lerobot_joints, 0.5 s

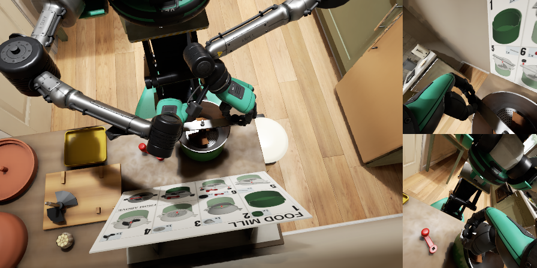R joints 106 25 -93 78 130 -105 -108, 448 -68 139, 1 -1 -100, -97 24 -1, 19, tips 16 28 125, 24 62 125, 6 62 125, -10 43 56, -22 42 51. L joints 122 29 -107 111 82 -106 137, 467 110 139, 0 0 -100, -49 -87 -1, 19, tips 15 -29 124, 24 -64 126, 6 -63 125, -10 -43 56, -22 -42 51. Torso joints 218. Base. Camera 736 -51 800, -35 9 -93, 24 97 0
{"right_j1.pos": 105.7, "right_j2.pos": 25.5, "right_j3.pos": -92.8, "right_j4.pos": 78.4, "right_j5.pos": 130.2, "right_j6.pos": -104.9, "right_j7.pos": -108.4, "right_grip.pos": 20, "right_thumb_x.pos": 15.7, "right_thumb_y.pos": 27.8, "right_thumb_z.pos": 124.5, "right_index_x.pos": 24.0, "right_index_y.pos": 62.5, "right_index_z.pos": 125.4, "right_middle_x.pos": 5.8, "right_middle_y.pos": 62.0, "right_middle_z.pos": 125.4, "right_ring_x.pos": -10.2, "right_ring_y.pos": 42.6, "right_ring_z.pos": 56.1, "right_little_x.pos": -21.9, "right_little_y.pos": 42.0, "right_little_z.pos": 50.8, "left_j1.pos": 122.0, "left_j2.pos": 28.5, "left_j3.pos": -106.6, "left_j4.pos": 111.3, "left_j5.pos": 82.4, "left_j6.pos": -106.4, "left_j7.pos": 137.3, "left_grip.pos": 20, "left_thumb_x.pos": 15.3, "left_thumb_y.pos": -29.0, "left_thumb_z.pos": 124.4, "left_index_x.pos": 24.0, "left_index_y.pos": -63.8, "left_index_z.pos": 125.5, "left_middle_x.pos": 6.2, "left_middle_y.pos": -62.6, "left_middle_z.pos": 125.4, "left_ring_x.pos": -10.3, "left_ring_y.pos": -42.5, "left_ring_z.pos": 56.2, "left_little_x.pos": -21.8, "left_little_y.pos": -41.9, "left_little_z.pos": 51.2, "t1.pos": 217.8, "forward.pos": 0.0, "left.pos": 0.0, "turn_left.pos": 0.0}

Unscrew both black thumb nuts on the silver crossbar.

{"right_j1.pos": 106.1, "right_j2.pos": 31.6, "right_j3.pos": -93.0, "right_j4.pos": 83.3, "right_j5.pos": 132.3, "right_j6.pos": -94.7, "right_j7.pos": -93.5, "right_grip.pos": 35, "right_thumb_x.pos": 15.7, "right_thumb_y.pos": 21.8, "right_thumb_z.pos": 124.5, "right_index_x.pos": 24.5, "right_index_y.pos": 70.7, "right_index_z.pos": 125.6, "right_middle_x.pos": 5.8, "right_middle_y.pos": 70.1, "right_middle_z.pos": 125.5, "right_ring_x.pos": -10.0, "right_ring_y.pos": 39.7, "right_ring_z.pos": 59.1, "right_little_x.pos": -21.9, "right_little_y.pos": 41.0, "right_little_z.pos": 51.8, "left_j1.pos": 129.3, "left_j2.pos": 32.9, "left_j3.pos": -112.7, "left_j4.pos": 119.0, "left_j5.pos": 78.4, "left_j6.pos": -94.2, "left_j7.pos": 122.5, "left_grip.pos": 33, "left_thumb_x.pos": 14.4, "left_thumb_y.pos": -22.8, "left_thumb_z.pos": 124.5, "left_index_x.pos": 24.0, "left_index_y.pos": -69.8, "left_index_z.pos": 125.4, "left_middle_x.pos": 6.6, "left_middle_y.pos": -69.9, "left_middle_z.pos": 125.2, "left_ring_x.pos": -9.9, "left_ring_y.pos": -42.1, "left_ring_z.pos": 58.1, "left_little_x.pos": -21.8, "left_little_y.pos": -41.9, "left_little_z.pos": 54.2, "t1.pos": 217.2, "forward.pos": -0.1, "left.pos": 0.0, "turn_left.pos": 0.0}
